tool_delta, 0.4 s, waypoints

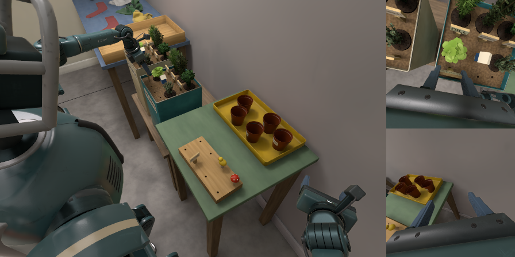R 326 566 266, 46 50 74, 84 2 -54, 82. L -264 621 949, 25 96 13, 47 0 -88, 47. Base. Camera 770, -4 75 66, 100 5 0

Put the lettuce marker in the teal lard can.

R500500500 L498501509500500501492 B500500500
